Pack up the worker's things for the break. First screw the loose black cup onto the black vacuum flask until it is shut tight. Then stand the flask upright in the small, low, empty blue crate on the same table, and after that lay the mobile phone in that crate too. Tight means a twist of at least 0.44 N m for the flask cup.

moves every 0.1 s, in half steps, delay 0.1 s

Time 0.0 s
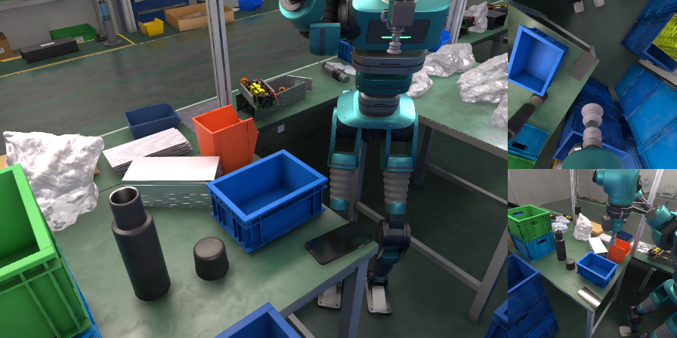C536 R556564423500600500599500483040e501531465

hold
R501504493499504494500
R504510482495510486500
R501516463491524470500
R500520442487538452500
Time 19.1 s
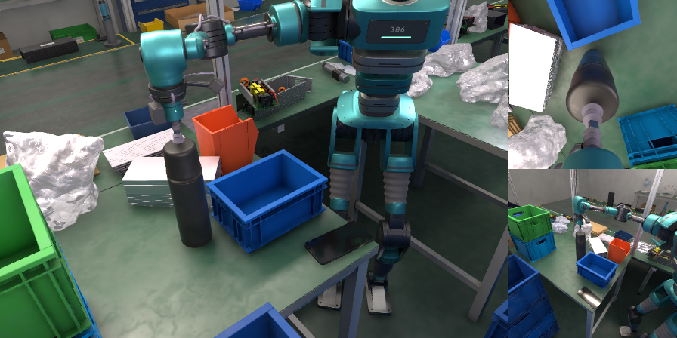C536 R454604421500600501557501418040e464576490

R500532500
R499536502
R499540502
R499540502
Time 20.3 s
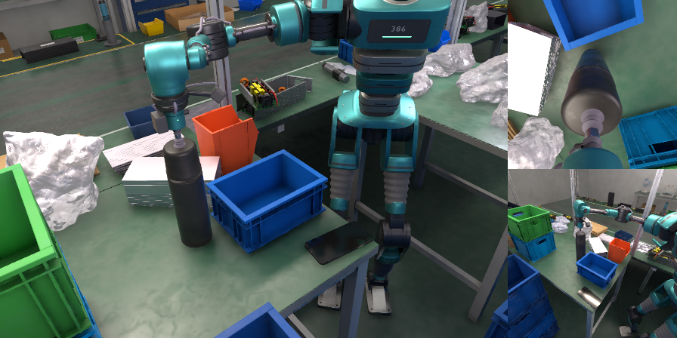C536 R454609421500600500543500410000e464577492

R500542500503614500500e498508506
R498542499503610500500e499506504
R496540499506584499500
R494540501504554498500
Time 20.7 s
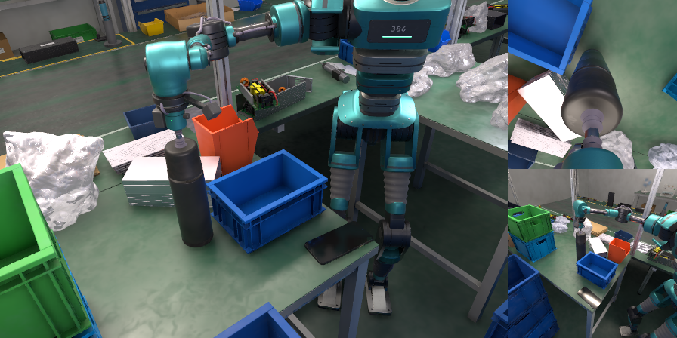C536 R454609421500600500467500406000e464577491

R496540502503542500500
R495540504503542500500
R496540502504542498500
R496542502506548499500
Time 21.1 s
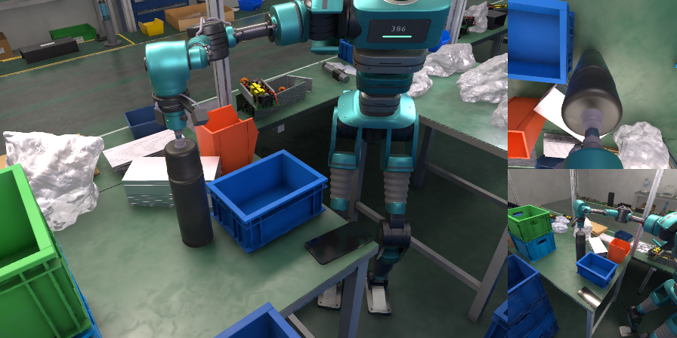C536 R454609421500600499441499419000e464578491

R496542502506574499500
R496542502504594498500
R496542502503566500500
hold
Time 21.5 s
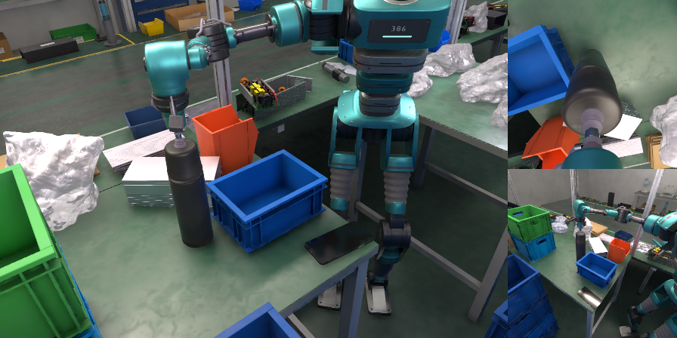C536 R454609421500600500409500458000e464578491

R498542503504510498500
hold
hold
R497510500e500494500
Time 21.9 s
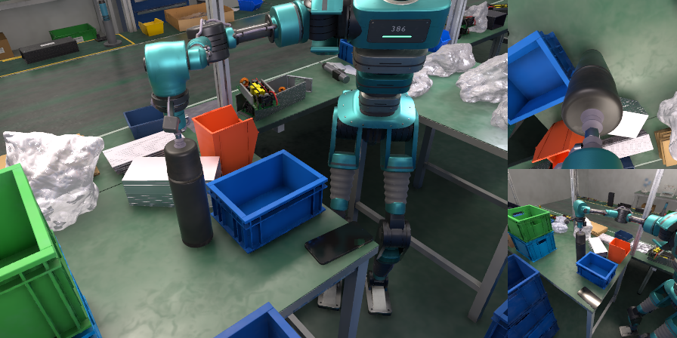C536 R454609421500600500408500462000e464579491

R497482500506504499500
R497458500
R501442498500498500500
R503432492500488500500
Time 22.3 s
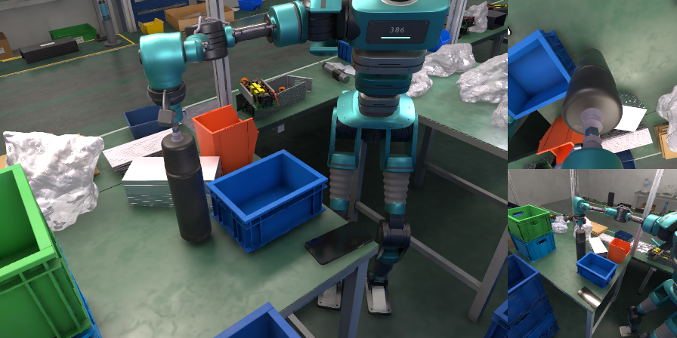C536 R453603421500600502407501463000e464577490

R502428484500478500500e512466471
R503432480500472500500e515456471
R505440481500470500500e517454472
R505448484500470500500e516454479
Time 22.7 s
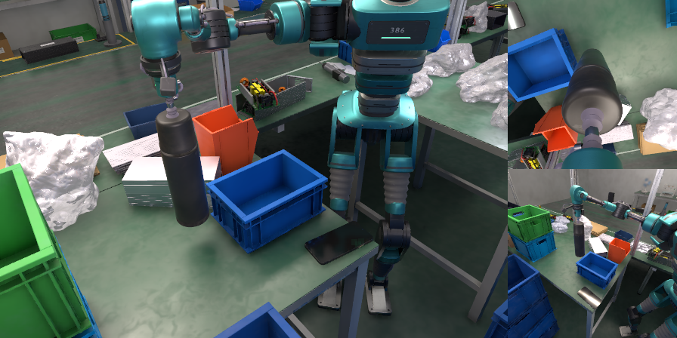C536 R454588417500600502415501448000e467569484

R508456486500468500500e515462481
R512460491500468500500e513470487
R516466495501470498500e511472496
R521472499501470498500e507474498
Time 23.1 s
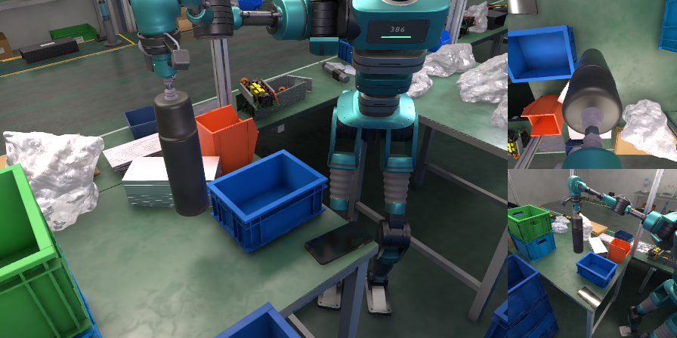C536 R456579415500600502430501429000e470561481

R523474503500468500500e503478510
R529476508500468500500e500476510
R534480511501470498500e498480516
R539484512501470498500e494486518
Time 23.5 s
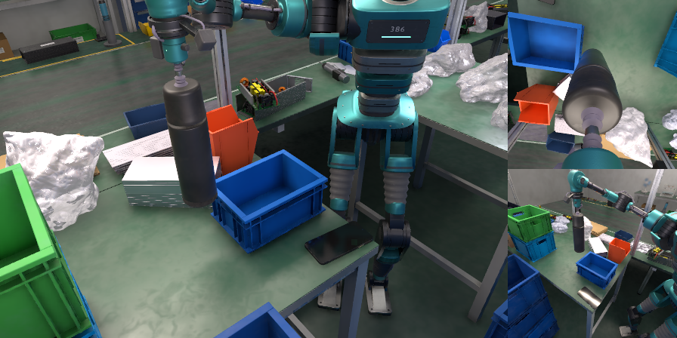C536 R462573416500600502449502414000e471555482

R543488516501470498500
R551492517500468500500
R556496519498468499500
R561498520500470497500
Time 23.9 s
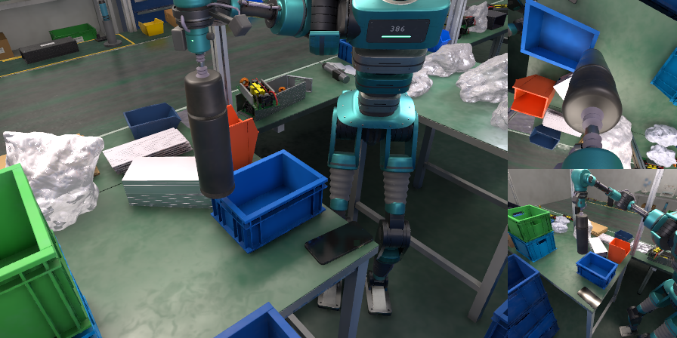C536 R472571420499600502471501404000e469554485

R562502521501470498500
R558506517501472498500
R550508514501476498500
R534510509501480498500
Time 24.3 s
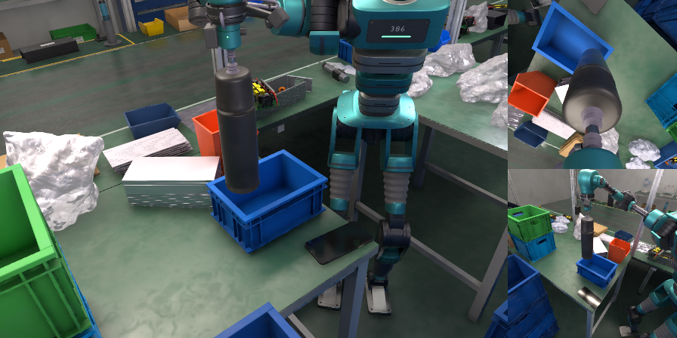C536 R485572424500600502493502400000e468555488

R520508503500486500500
R507504501500494500500
hold
R500498500
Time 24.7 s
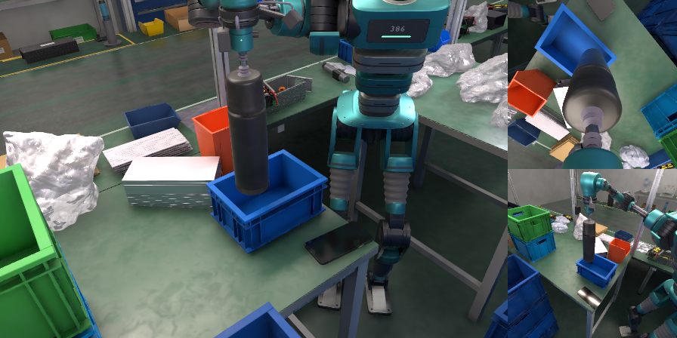C536 R489574425500600502502502400000e468555488

hold
R500500500
R500510503
R499522504500498500500e494502511
R499538504497498500500e491504518
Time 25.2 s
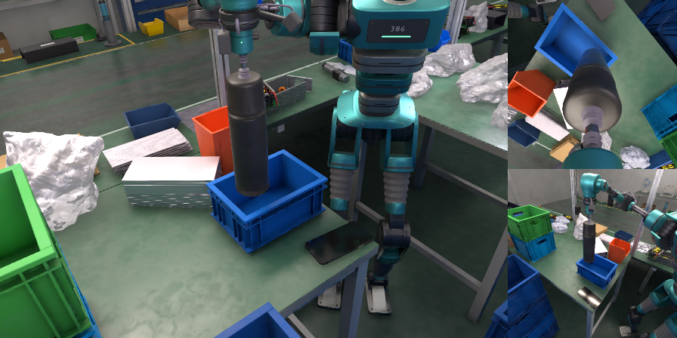C536 R489575425500600502502502400000e468556488

R499550504e488512521
R500558500497500500500
R498558493
R497560488
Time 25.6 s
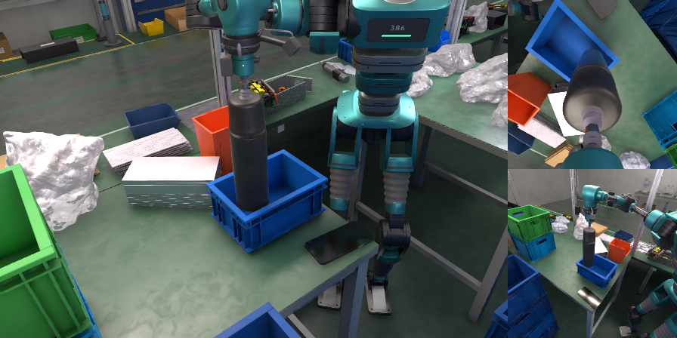C536 R489587425500600500503500400000e465558492

R497556488497500500500
R497550490
R498542493
R499532494
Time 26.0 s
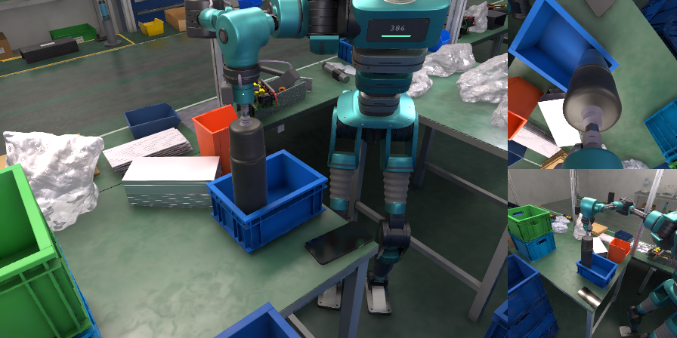C536 R488600423500600499503499400000e465563492

R500524497
R500516500
R502514501500500500530
R502508501
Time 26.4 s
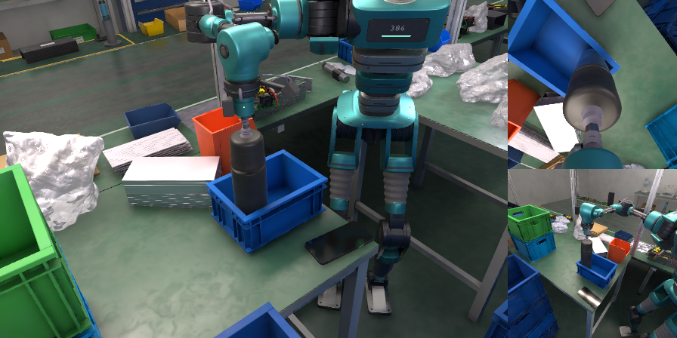C536 R488605422500600499503499400000e464565491

hold
hold
hold
hold
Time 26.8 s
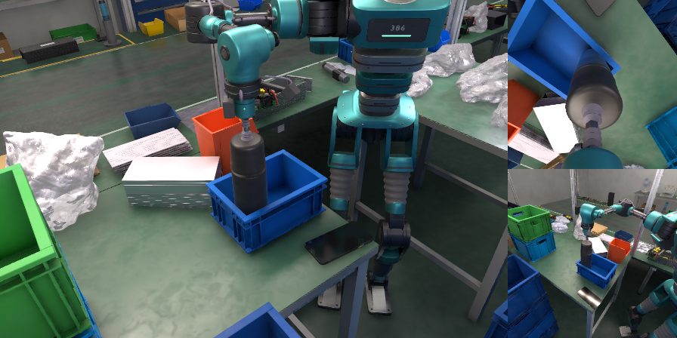C536 R488606422500600499503499400040e464566492

R500488500
R503472500
R524456496500492500500
R547454491500482500500e513472477
R576490483500474500500
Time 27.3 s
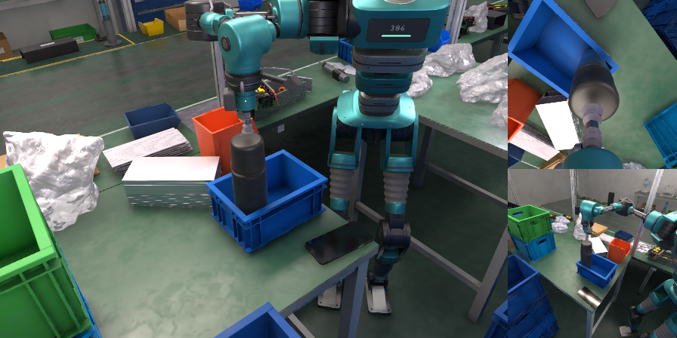C536 R490600422500600498505498400040e465564490

R596538478500468500500
R593574479500466500500
R580592481500468500500
R571600484501470498500
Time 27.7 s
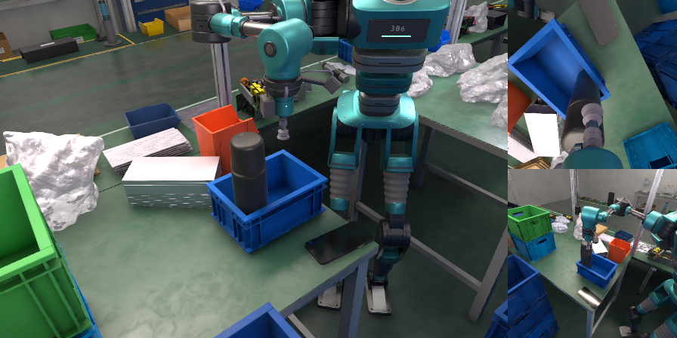C536 R509606418500600499527499404040e470564480

R564606486501468498500e528538454
R560608488500470500500e530540458
R559608493500470500500e533546457
R562608495500472500500e538552458
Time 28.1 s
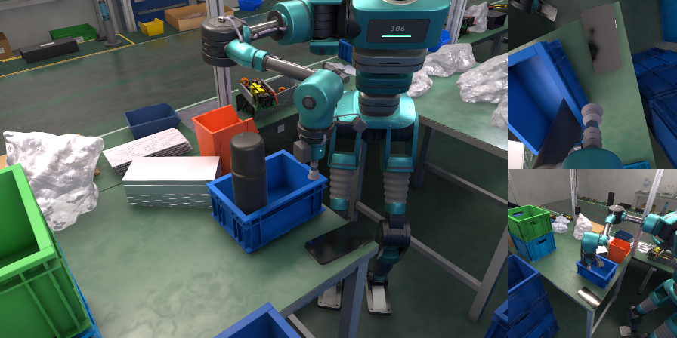C536 R523629415500600500549500413040e476572469

R564606496500474500500e542554462
R555594497498476499500e543550468
R544582499498480499500e537544475
R528560499500486500500
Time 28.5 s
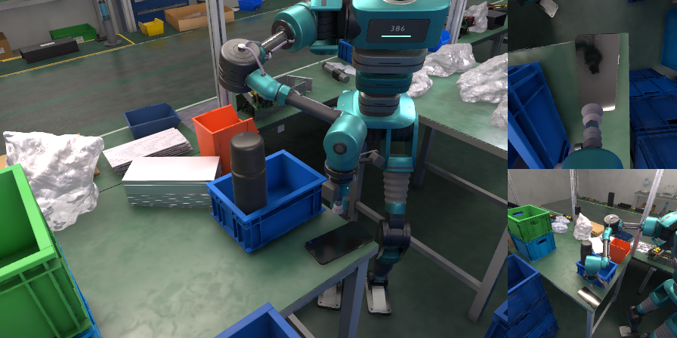C536 R537652414500600500566500425040e486584461

R513536500499492502500
R504516501
hold
R500500500
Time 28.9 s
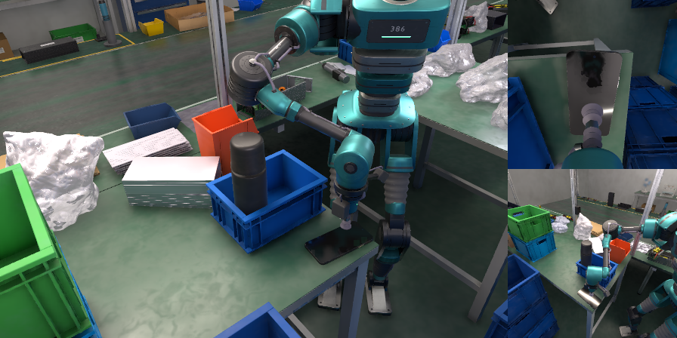C536 R541661414499600500571500430040e490589458

hold
R498500499500500500460
R492508494
R487520487
R484530482501498498500
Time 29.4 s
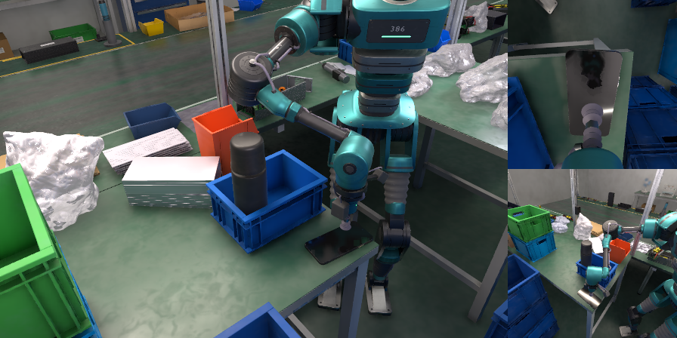C536 R540662413499600500571500430000e490589458

R480536480
R485532486
R494522495
R498516499
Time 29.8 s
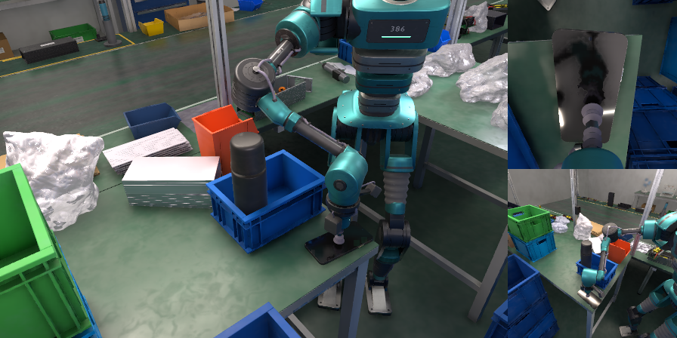C536 R537669409500600500572500430000e492593458

R500512500
hold
hold
R500494500500498500500
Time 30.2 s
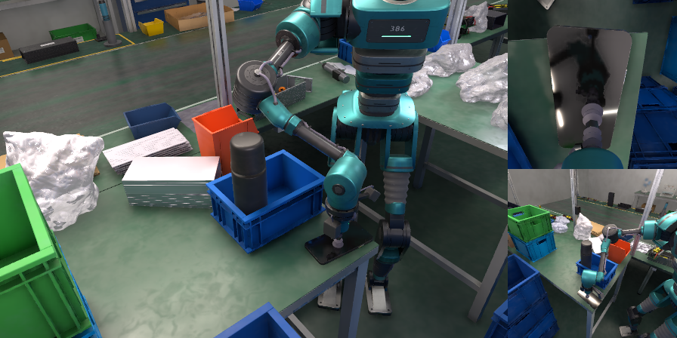C536 R536671409500600500572500430000e492594458

R500478500
R500450500500490500500e487468500
R499430502500480500500e483454499
R498412506499466502500e479446504
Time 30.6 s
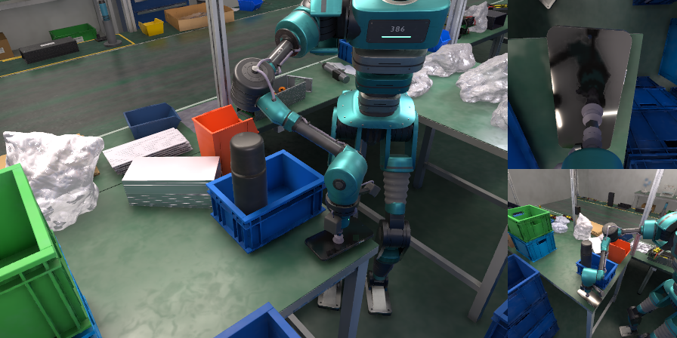C536 R536666409500600500574500433000e491591458

R497400510500452503500e475442509
R494404518499442504500e475444513
R489420524499436504500e475452519
R485436526499432504500e474462523
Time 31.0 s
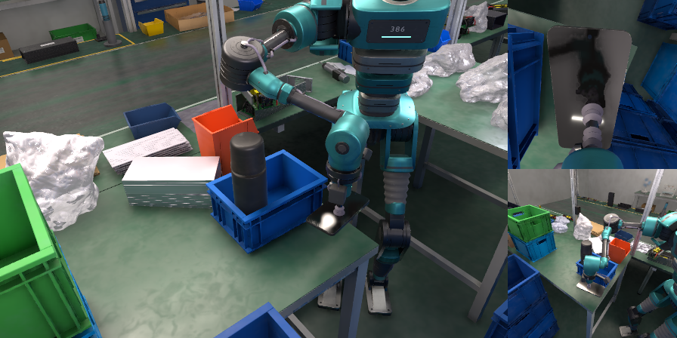C536 R536646412498600498592501462000e485579460

R482454529499430504500e472472526
R479470534498432503500e471480531
R475478536498432503500
R473486538498430503500
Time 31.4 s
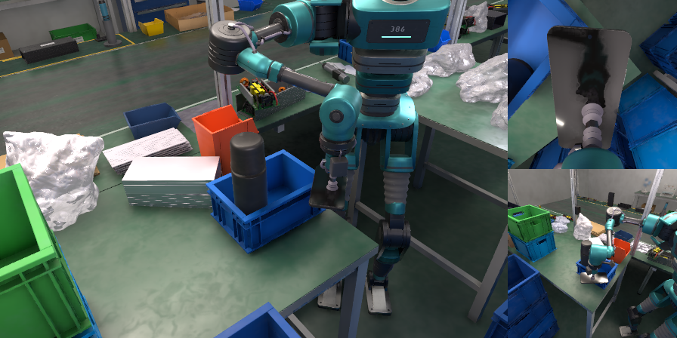C536 R532635419497600495599503513000e479572467

R472494539497430500500
R468498541497430500500
R467502543496430502500
R467504543496430502500e469498557
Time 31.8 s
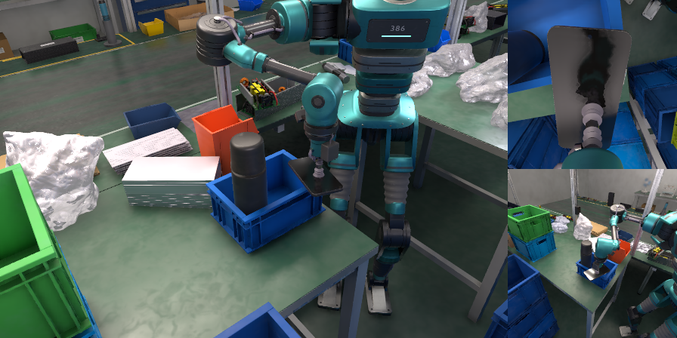C536 R525633427500600491578505562000e471572477

R467504543497432500500e470500561
R466504544498432499500e472502565
R464504543497430498500e476502567
R465504541497430498500
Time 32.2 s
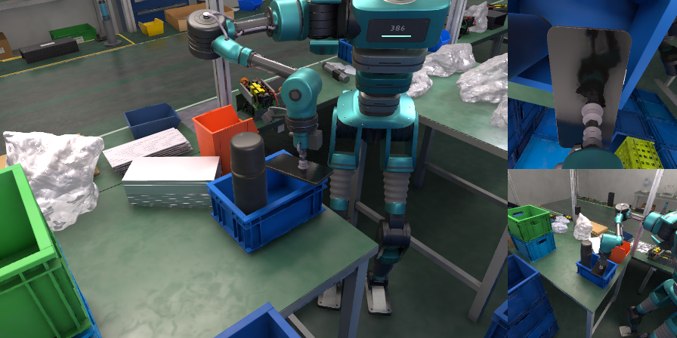C536 R518634437505599490537508593000e464572491

R468502541496430499500
R472504536498432499500
R477508530498436499500
R486512517498452499500
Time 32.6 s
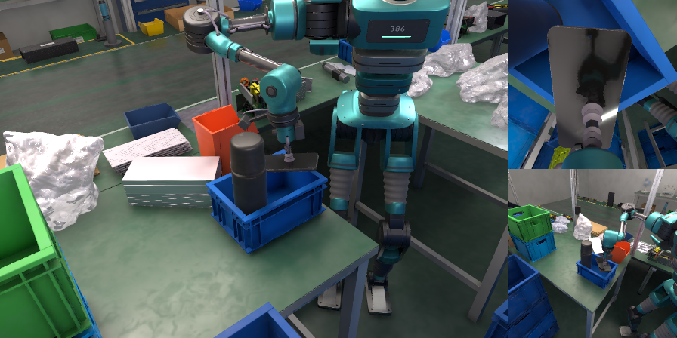C536 R510635446512599492485510598000e460574505

R494514508498468499500
R498508503500484500500
R499502502
hold
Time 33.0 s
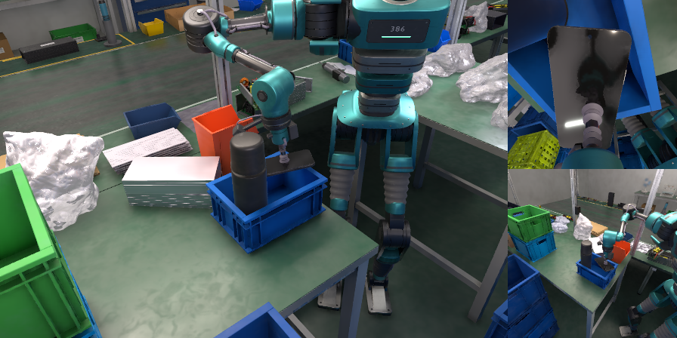C536 R508638448515599495460511591000e460575508

hold
R499506494
R496512489498500499500
R491518485
R489520484
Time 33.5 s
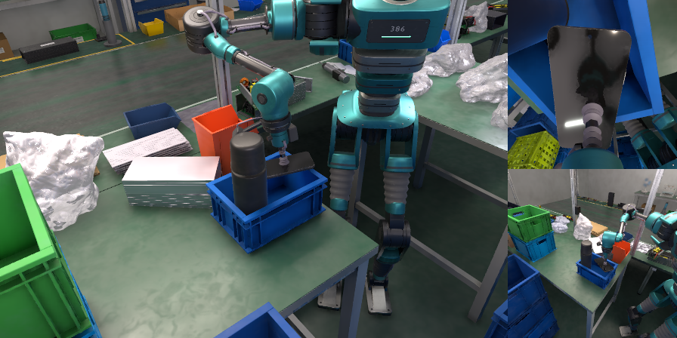C536 R508639447515599494460511591000e460575507

R487514487
R482508491
R478504493500500503500
R481506495501500506500
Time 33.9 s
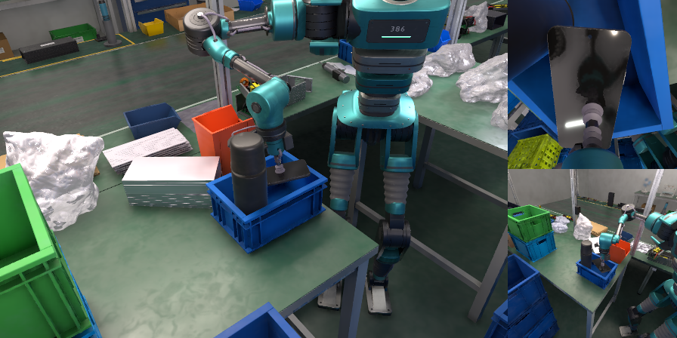C536 R505643444515599494460512591000e460576506

R488510496503500510500
R497516498506500515500e505496471
R500522500506500518500
R501526498505500516500
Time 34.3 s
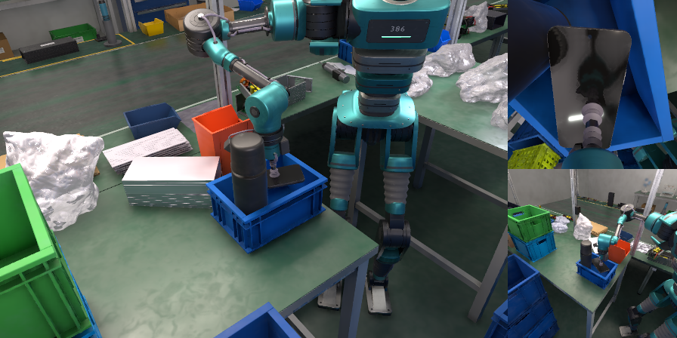C536 R502645443508600497459506591000e461575502

R506536499503502510500
R508544499500504503500
R507550501500504500500
R503554502
